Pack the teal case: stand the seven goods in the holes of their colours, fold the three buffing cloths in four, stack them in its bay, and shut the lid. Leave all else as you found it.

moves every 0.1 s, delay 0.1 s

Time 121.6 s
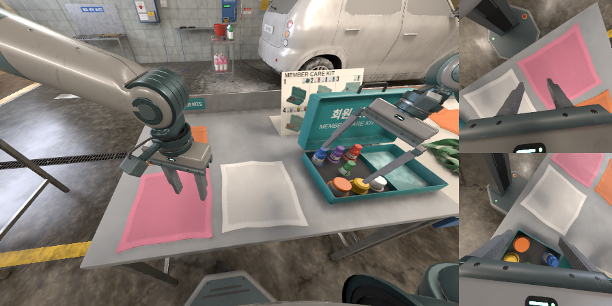C544 R585586328462592493451486586128e664553272 L476593305500600500403500525062e394501307 E493545

R467501503495507497500e488499536
R469500502496507496500e487496535
R471499502497507495500e486493534
R473498501497507494500e485489533 Le500500501
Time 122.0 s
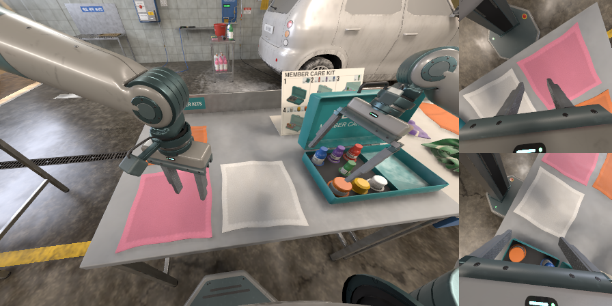C544 R575586329466594491459494591128e660553284 L476593305500600500403500525062e395500307 E493545

R475497501497507493500e484485531
R478497500498507492500e484484530
R480496500499507492500e484481527
R482495500500507492500e484480525
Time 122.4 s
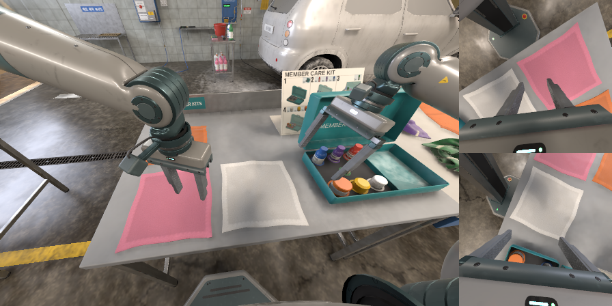C544 R566586330474596491467500594128e654548297 L476592305500600500403500525062e395500307 E493545

R484496499500507492500e485479522
R486495499501507492500e485479520
R489495499501507492500e485479518
R491495499501506492500e485477516
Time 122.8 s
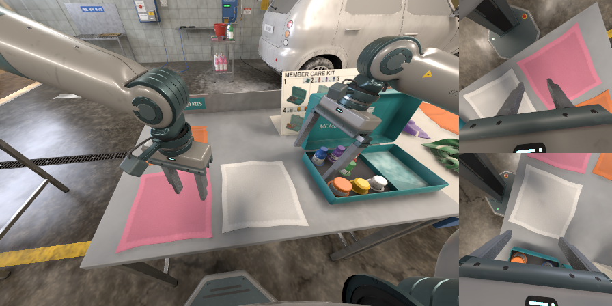C544 R562585330482598493475502597128e649541303 L476593305500600500403500525062e395500307 E493545

R492495499501506492500e486476514
R494495499502506493500e487478511
R495495500502506493500e488479510
R496496500503506494500e489482508
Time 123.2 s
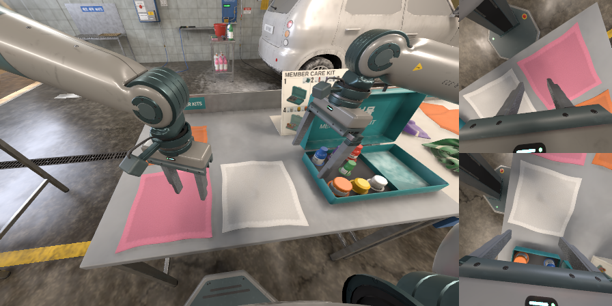C544 R560583330490599495481503598128e646535306 L476592305500600500403500525062e395500307 E493545

R497496500502505494500e490483508
R498496499502505495500e491485506
R498496499502504495500e493486505
R499496499502504496500e493489504
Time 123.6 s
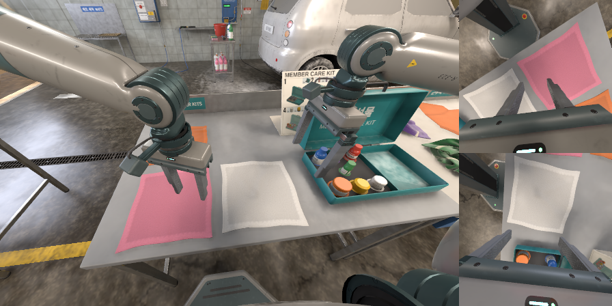C544 R559583330496600498487502599128e642529309 L476593305500600500403500525062e395500307 E493545

Re494491503
R499497499501502498500
hold
hold
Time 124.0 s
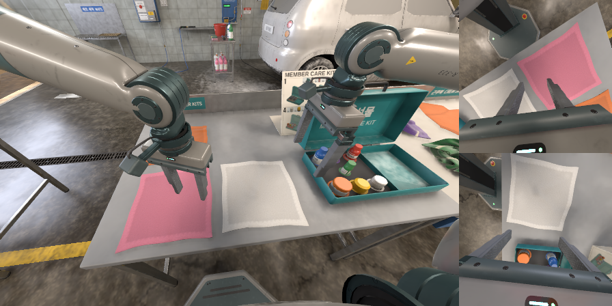C544 R559582330499600500491500600128e641526309 L476593305500600500403500525062e395500307 E493545

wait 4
R498498498
hold
hold
hold
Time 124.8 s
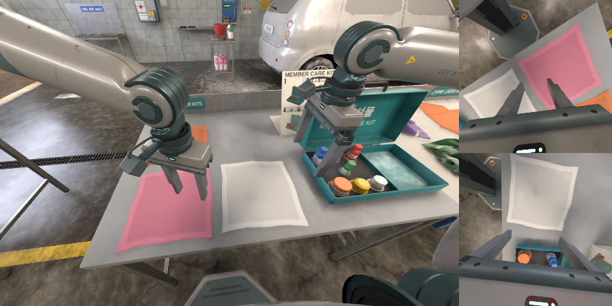C544 R559582330500600500491500600128e640525310 L476593305500600500403500525062e395500307 E493545

hold
R499501498500500499460 L501500500500503500496
R499504498500500499460 L503501502500506500500
R499508498500500500460 L507503505500512500496
R500510499500500500460 L509504508500516500500
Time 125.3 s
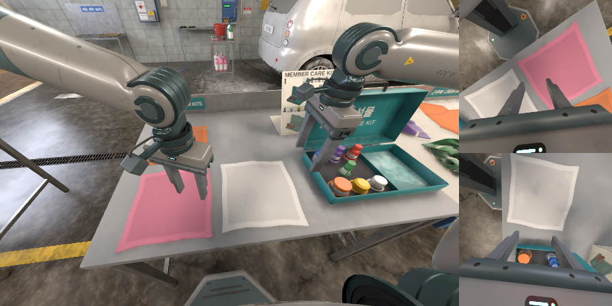C544 R559582330500600500491500600077e640525310 L477593306500600500404500529055e395501307 E493545

R500513499500500500464 L512505510500519500496
R500515499 L513506511500521500500
R499518499e502506501 L514506511501522500496
R499520499 L514506511501523499500
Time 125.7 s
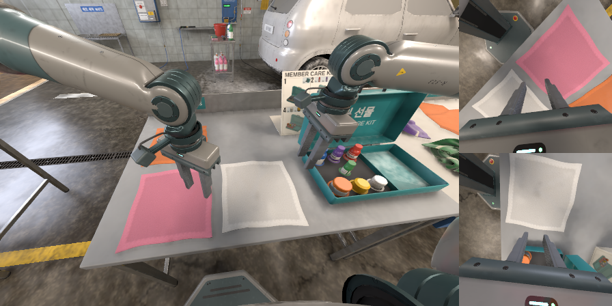C544 R559587330500600499491501600040e640527310 L481595309500600499413500549047e399504311 E493545

R499523499 L514506511501523499496
R499525498 L513506511500523499500
R499526499 L514506512500523500497
R500526499 L514506512500523500500
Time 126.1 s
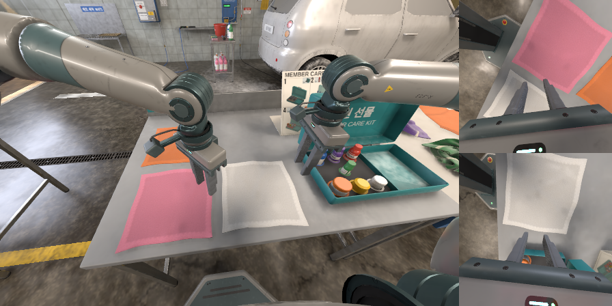C544 R559595330500600500491500600040e641530311 L485597313500600500429500570040e403509316 E493545

R499526499 L514506512501523500500
R499526498 L513506511501523500500
R499526499 L513506511501523500500
R499526499 L513506511500523500500
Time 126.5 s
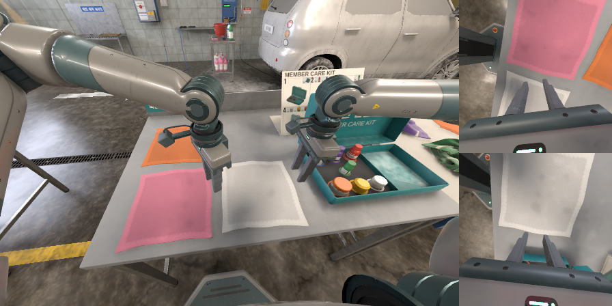C544 R559605330500600499491501600040e641536312 L491599318500600500453500588040e408514320 E493545

R499524499 L514506511500523499500e513511508
R500521498e500509502 L514507512500523499500e512512508
R500518498e500506501 L514514511501522499500
R499516499 L513522510501521500500
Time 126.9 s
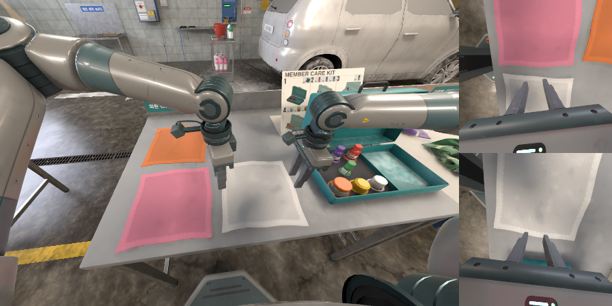C544 R559612330500600499491501600040e641539313 L495602322500600499474501597040e411517322 E493545

R499514499 L510533507501515500500
R499511499 L507540504
R499508499 L504538501
R499505499 L502529500
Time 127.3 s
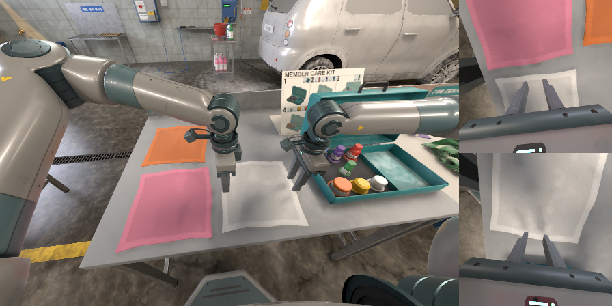C545 R559617330500600499491501600040e641541313 L498614324500600500490500600040e416527327 E493545

R499503499 L501517499
hold
hold
hold
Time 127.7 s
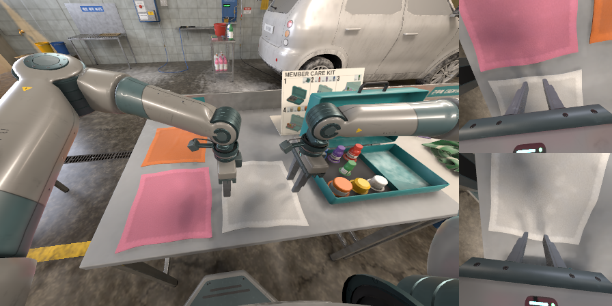C544 R559618330500600500491500600040e641542313 L499618324500600500490500600040e417530328 E493545

hold
R499502499 L499503499
R499506499 L499507499
R499510499 L499510499
R499511499 L499510499
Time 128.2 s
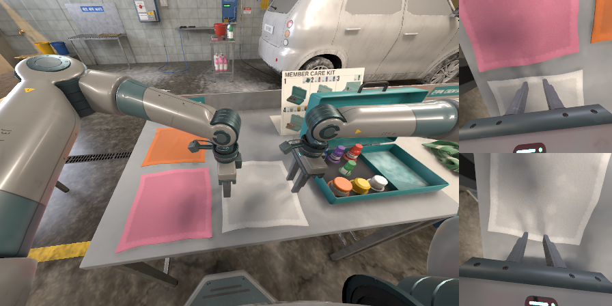C544 R559620330500600500491500600040e641542313 L499620324500600500490500600040e417531328 E493545

R499510499 L499510499
R499509499 L499509499
R499506499 L499507498
hold
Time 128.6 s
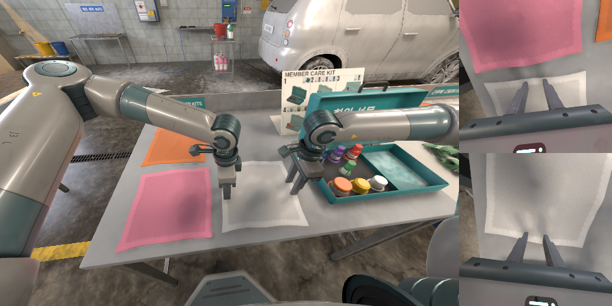C544 R559624330500600500491500600040e641545314 L499623324500600500490500600040e417533329 E493545

hold
L499502499
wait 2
R499501499500500500495 L499502499500501500495
hold
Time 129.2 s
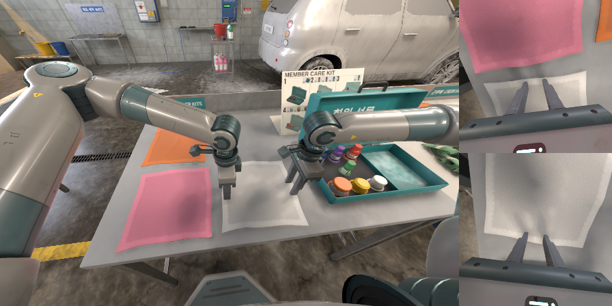C544 R559624330500600500491500600040e641545314 L499623325500600500491500600035e417534329 E493545

L499502499500500500495
R499501499500500500495
L499502499500500500495
R500501499500500500495
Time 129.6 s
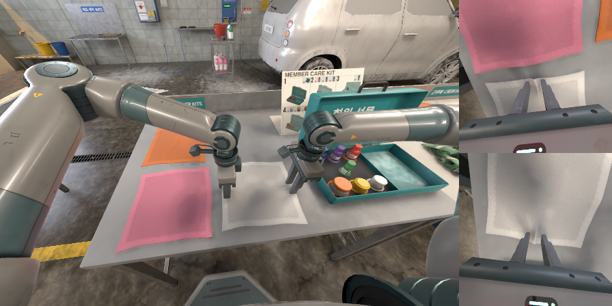C544 R559624330500600500491500600031e641545314 L499623325500600500491500600025e417534329 E493545

L499502499500500500495
R500501499500500500495
L499502499500500500495
R500501499500500499495
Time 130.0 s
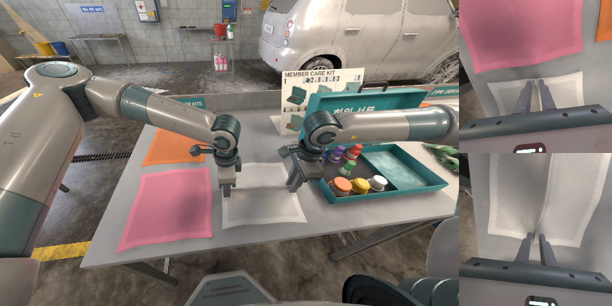C544 R559624330500600500491500600021e641545314 L499623325500600500491500600016e417534329 E493545

L499502499500500500495
R499501499500500499495
L499502499500500500497
R499501499500500500497
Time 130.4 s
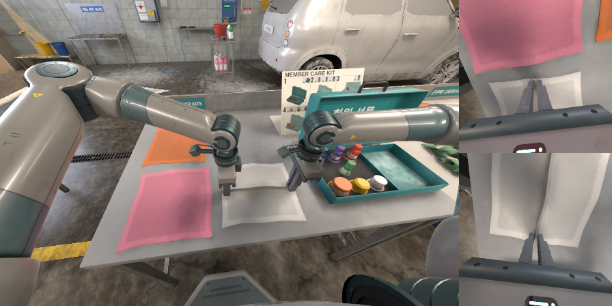C544 R559624330501600500491500600012e641545314 L499623325500600500491500600007e417534329 E493545

L499502499500500500497
R500501499500500500497
hold
hold
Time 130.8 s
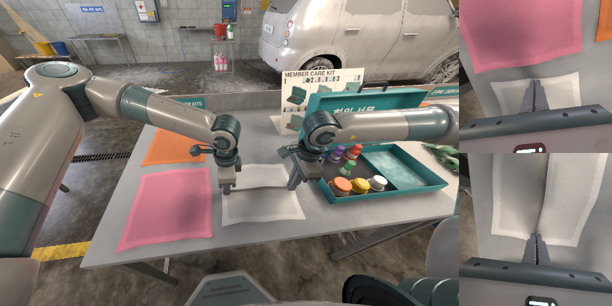C544 R559623330501600500491500600004e641545314 L499623325500600500491500600003e417534329 E493545

hold
R499501499500500500497
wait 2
R500494499500500500504 L498495498
R499486499 L498487498e498491498
R499478498 L498479498e497483496
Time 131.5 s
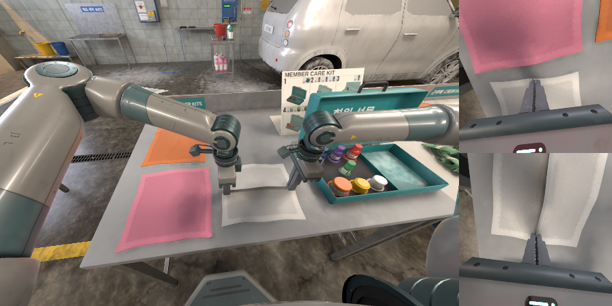C544 R559623330500600500491500600003e641545314 L499623325500600500491500600003e417533329 E493545

R498473497 L499472497e497482496
R498469496 L498469496e497481495
R498467495 L498468495e496480494
R497466495 L497467495
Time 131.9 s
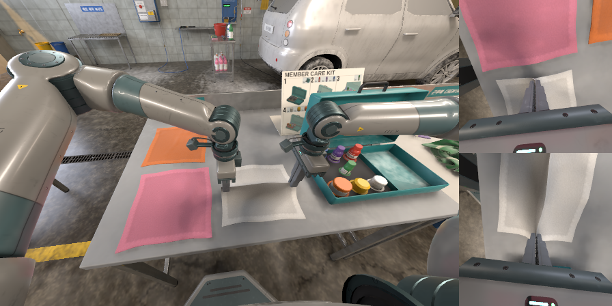C544 R558616329500600500491500600003e641541313 L499616324500600500491500600003e416528327 E493545

R497466494 L497466494
R497466494 L496465494
R497466494e498481498 L496466493
R497466493e497480498 L497466494
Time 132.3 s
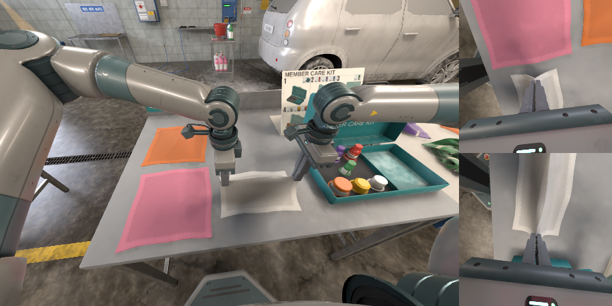C544 R558604328500600500491500600003e641535312 L498605322500600501491500600003e415520325 E493545

R496467493 L497467494
R497470494 L497470494
R497475495 L497475494
R498484497 L498484496
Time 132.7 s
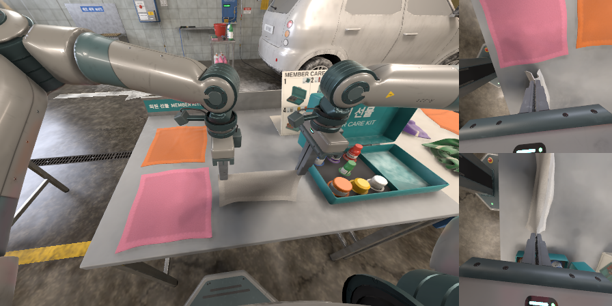C544 R557593326500600500491500600003e640528311 L497593321500600500491500600003e413513321 E493545

R499491498 L498492498
hold
hold
hold
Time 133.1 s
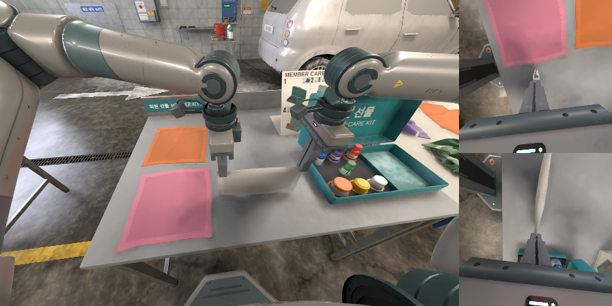C544 R557590326500600500491500600003e640527311 L497590320500600500491500600003e413512321 E493545

hold
hold
hold
hold
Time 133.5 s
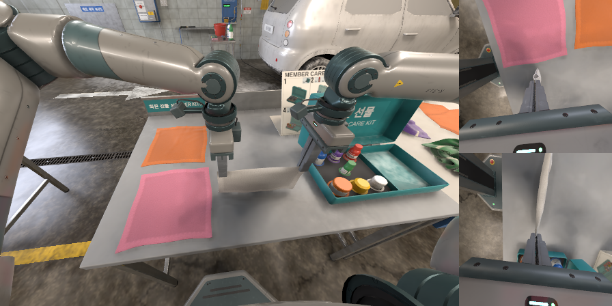C544 R557590326500600500491500600003e640527311 L497590320500600500491500600003e412512321 E493545

hold
hold
hold
hold
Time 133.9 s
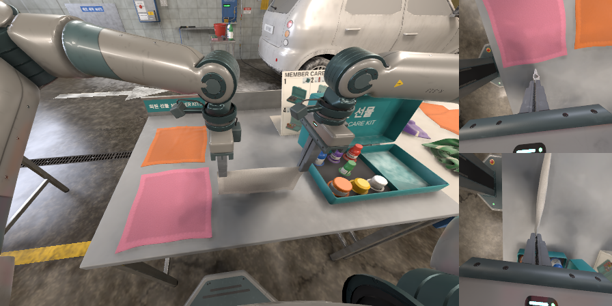C544 R557590326500600500491500600003e640527311 L497590320500600500491500600003e412512321 E493545

hold
hold
hold
hold
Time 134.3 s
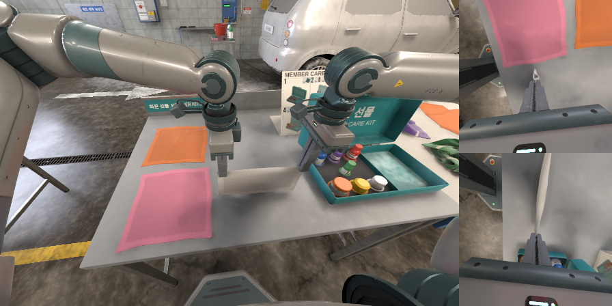C544 R557590326500600500491500600003e640527311 L497590320500600500491500600003e412512321 E493545

hold
hold
hold
hold
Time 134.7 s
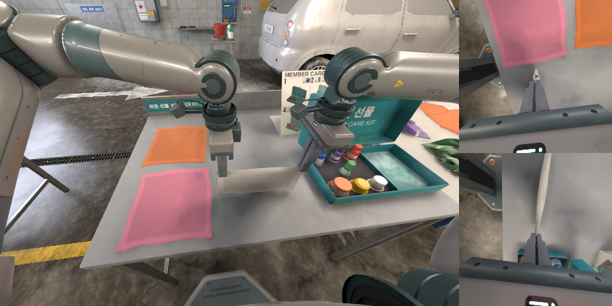C544 R557590326500600500491500600003e640527311 L497590320500600500491500600003e412512321 E493545

hold
hold
R497505503499500499500 L497505503499500500500
R495511508498500499500 L496511508497500500500
R494517514496500499500 L494517515496500500500
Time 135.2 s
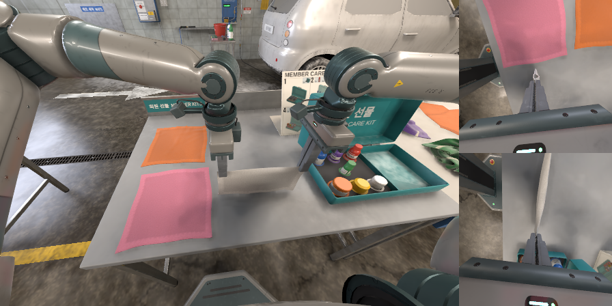C544 R556591326501600499491501600003e639528313 L496591321500600500491500600003e412514322 E493545

R493519519496500500500 L493520519496500499500
R494521521496500500500 L493521521496500499500
R495520522496500500500 L494521522496500499500
R495520523496500500500e489509513 L495520523496500500500e499520506
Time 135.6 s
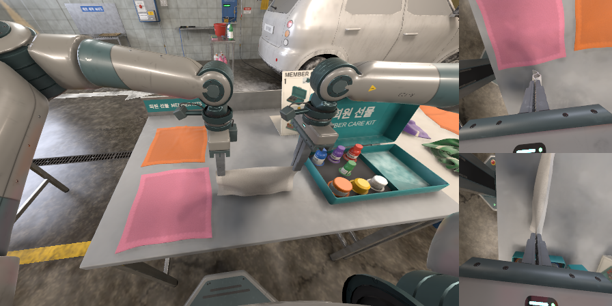C545 R555597331501600495491505599003e636531316 L495597326501600495491505599003e410519323 E493545

R495520524496500500500 L495520524496500500500e501520506
R496520524496500499500 L496520524496500500500e502519506
R496520524496500499500 L496520523496500500500
R496520524496500499500 L496520523496500500500
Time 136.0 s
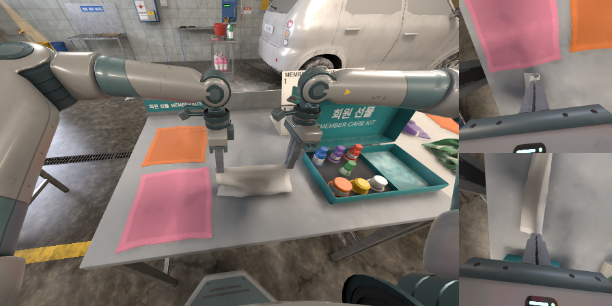C545 R553604339501599489491511599003e633534320 L493604334501599490491510599003e410526325 E493545

R496519524496500500500 L496520523495500499500
R497518523496500500500 L496519523496500499500
R497517522496500500500 L496518522496500499500
R497516520496500499500 L496517521497500500500
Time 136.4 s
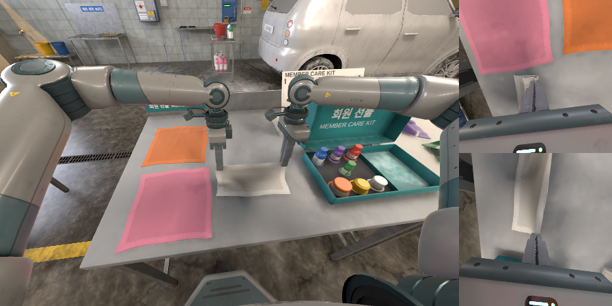C545 R552611348502599484491516598003e629538324 L492611342502599484491516598003e411533326 E493545

R497516520497500499500 L496516520497500500500
R497515519497500499500 L496515519497500500500
R497515519498500500500 L497515519497500500500
R497513517498500500500 L497513517
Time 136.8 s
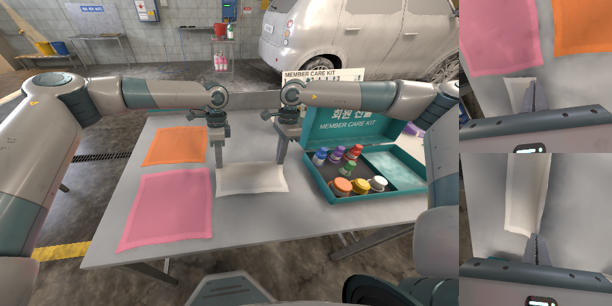C545 R551616355503598480491521597003e624541328 L491616349502598480491520598003e413539328 E493545

R498511514 L498511514e508509503
R498506509 L498506509e506504502
Le503503501
hold
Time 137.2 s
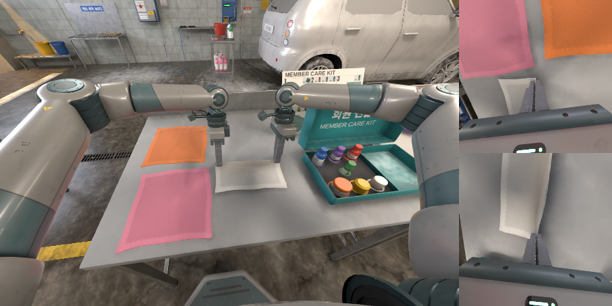C545 R551620360502597478491523597003e621544330 L491620354502597478491522597003e415542329 E493545

hold
hold
R499499499500500500537 L499500499499500500537
hold
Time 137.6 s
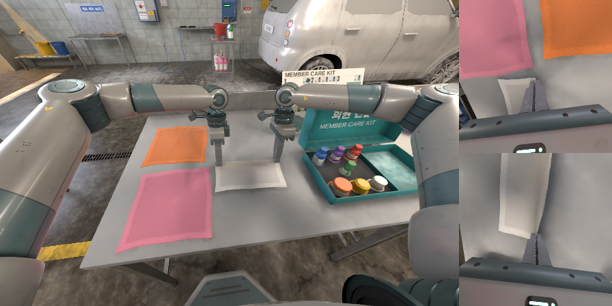C545 R551621360502598478491522597009e621544331 L491621355502598478491522597018e415542329 E493545

hold
hold
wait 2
R499491500 L499491500501500500500
R498482500501500500500 L498481500502500500500
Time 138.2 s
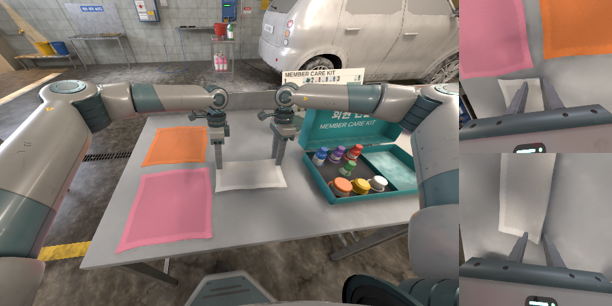C545 R551621360502597478491522597040e621544331 L491621355502597477491523597040e415542329 E493545

R494470499503500500500 L494469499503500500500e492479495
R487464496504500500500 L486463495504499500500
R473469487505500500500e488481505 L472470485505499500500
R460481478505499500500e481485510 L459481475505499500500
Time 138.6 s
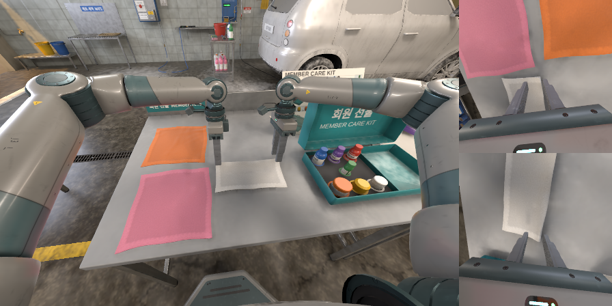C545 R549613360502598480491520598040e621540330 L489613355502598480491520598040e413537328 E493545

R450492471505498500500e473489515 L450493467505499500500
R446497468504498500500e470492517 L446497465504498500500
R446498467504498501500e465493518 L446499463504498501500
R446499467504499501500 L447498464504498501500
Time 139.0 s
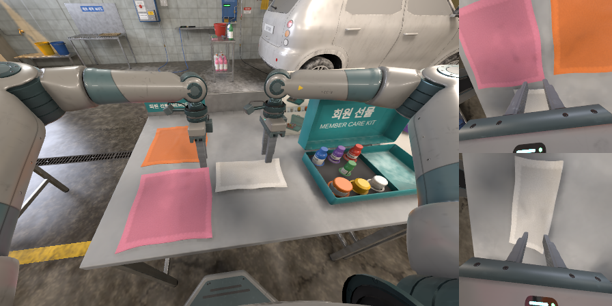C545 R535609353503599486489514598040e614535334 L475609346502599486490514599040e396532320 E493545

R446499467504499501500 L447498463504498501500
R446499466504498501500 L447498463503499501500
R446499466504498501500 L446499463503499501500e447499458
R446499466504498501500 L446499464504499501500
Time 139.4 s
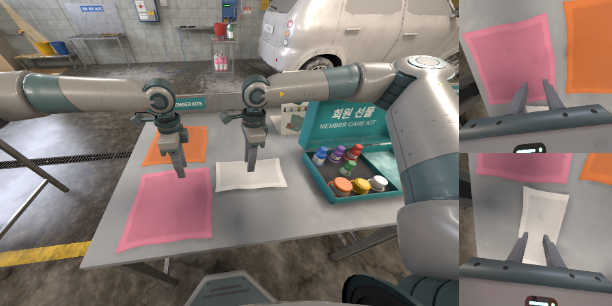C545 R518608342502600491488509599040e600533340 L458608334501600492487509599040e378531309 E493545

R447499467504499501500e445491514 L447499464504498501500
R447499466504498501500e443491512 L447499464504498501500
R447501467504498501500e439491509 L448501464504498501500
R449505468504498501500 L450505465
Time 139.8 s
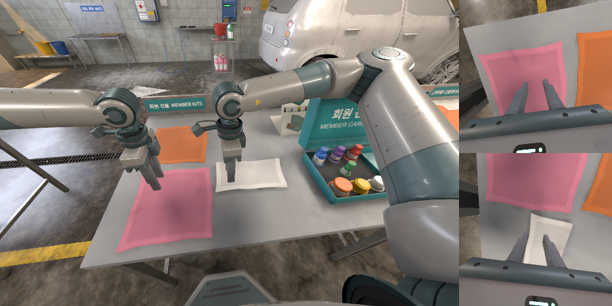C545 R500608331502600496486504599040e582529345 L440608322501600497486503599040e362531292 E493545

R458516474503499501500 L458515470502499501500
R470526480 L469525477
R483528487501500501500 L481528485
R491523492 L490524492
